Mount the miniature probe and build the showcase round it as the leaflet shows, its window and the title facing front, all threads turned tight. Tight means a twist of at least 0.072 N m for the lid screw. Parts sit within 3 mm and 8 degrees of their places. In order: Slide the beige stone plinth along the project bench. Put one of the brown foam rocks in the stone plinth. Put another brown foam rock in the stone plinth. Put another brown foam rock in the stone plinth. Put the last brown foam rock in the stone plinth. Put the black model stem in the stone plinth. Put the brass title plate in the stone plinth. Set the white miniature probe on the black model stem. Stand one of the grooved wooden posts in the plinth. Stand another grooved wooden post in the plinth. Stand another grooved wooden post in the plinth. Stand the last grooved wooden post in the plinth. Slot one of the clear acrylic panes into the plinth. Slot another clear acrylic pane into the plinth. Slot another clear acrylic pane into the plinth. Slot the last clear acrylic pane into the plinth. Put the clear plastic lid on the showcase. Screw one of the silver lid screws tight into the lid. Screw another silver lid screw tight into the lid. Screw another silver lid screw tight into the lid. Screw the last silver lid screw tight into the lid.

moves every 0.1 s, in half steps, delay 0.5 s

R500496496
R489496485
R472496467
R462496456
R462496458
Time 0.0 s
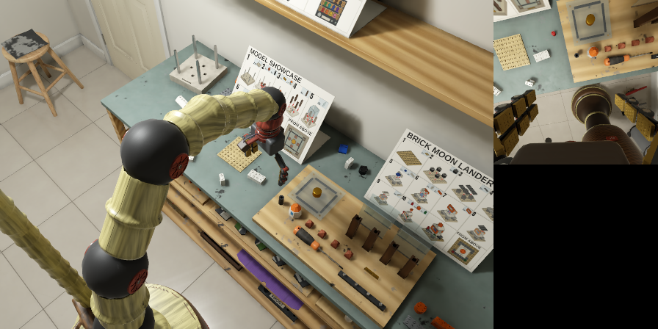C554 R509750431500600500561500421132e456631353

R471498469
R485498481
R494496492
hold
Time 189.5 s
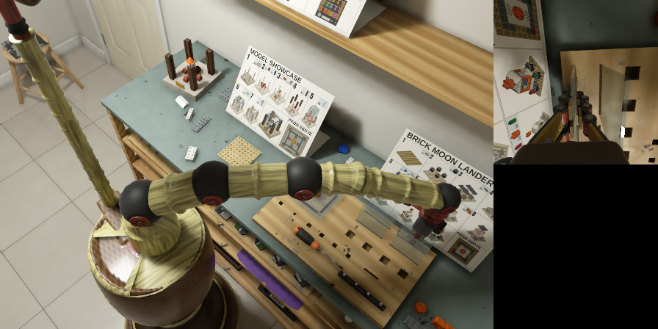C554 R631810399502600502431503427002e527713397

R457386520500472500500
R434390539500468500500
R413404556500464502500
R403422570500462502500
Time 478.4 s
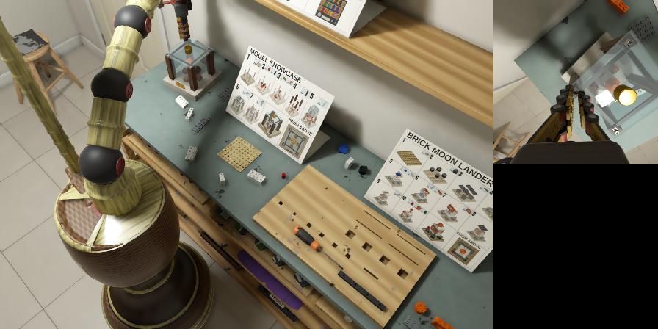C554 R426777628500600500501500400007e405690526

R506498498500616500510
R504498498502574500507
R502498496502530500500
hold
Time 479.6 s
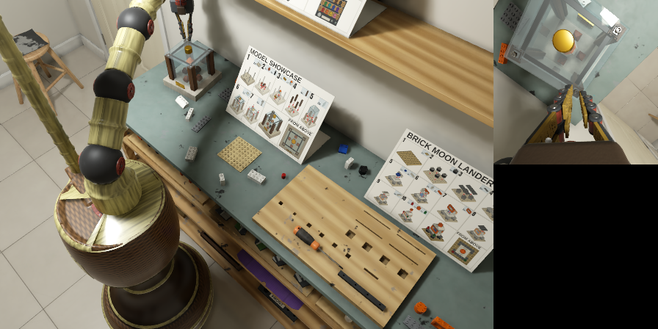C554 R428777630500600500400500499014e406693527

R494500490500376500500
R494500490500384500500
R496498492500426500500
R498498494500470500500
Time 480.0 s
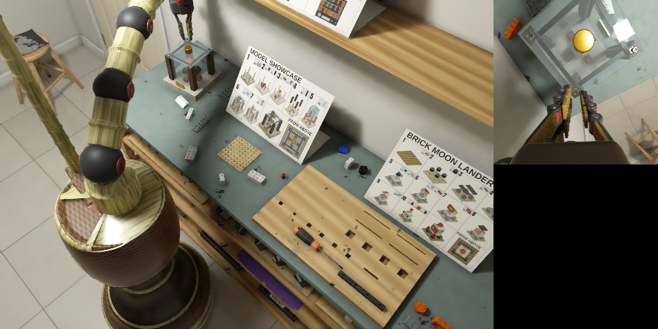C554 R427776630500600500416500446015e405691526

R500498496
hold
hold
hold
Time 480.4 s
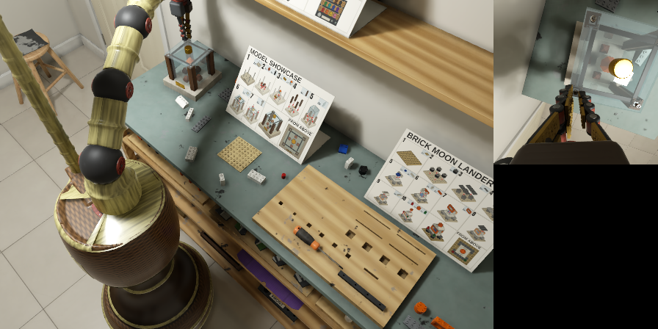C554 R427777628500600500476500403008e405690525

R500498498502550500500
R502498500502600500500
R504498500500624500500
R504498500500626502500
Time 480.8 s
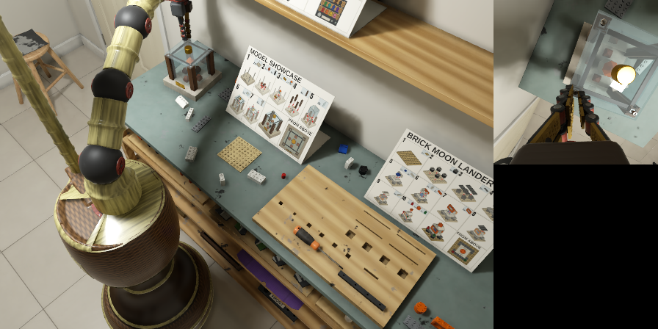C554 R426777628500600500479500402007e405690526

R504498498502626500500
R506498498502616500500
R504498496500574500500
R500498496500530500500
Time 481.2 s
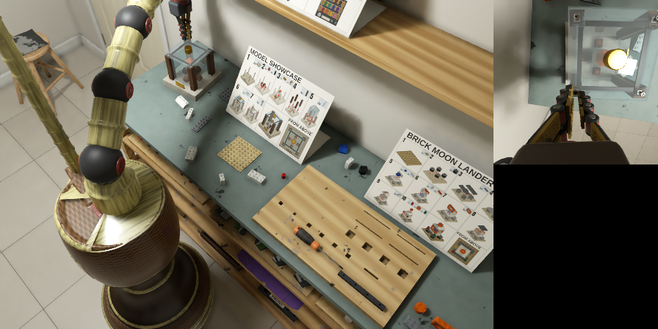C554 R427777629500600500430500428008e405691526

hold
hold
R498498496500500500510
R498498496500500500507
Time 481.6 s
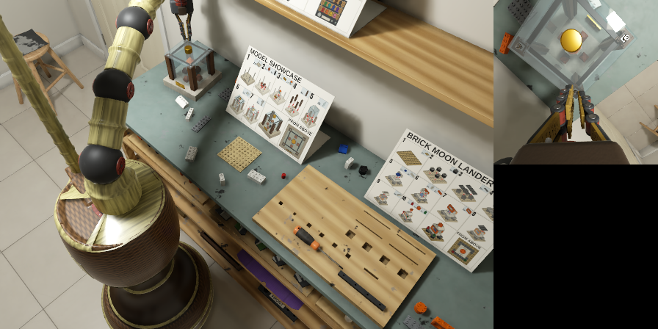C554 R428777630500600500400500496007e406692527

hold
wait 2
R500498496
hold
hold
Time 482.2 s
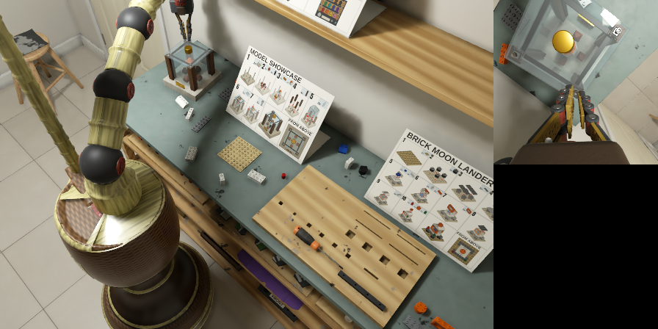C554 R428777630500600500400500499007e406692527

R500484496
R492468494500496500500
R461448488502482500500
R423442480502466500500
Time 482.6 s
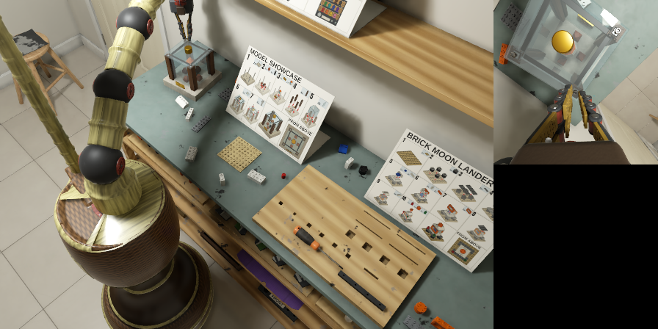C554 R428777630500600500400500499014e406692527

R391458477500456500500
R381482478500454500500
R399502485500460500500
R426504489500472500500
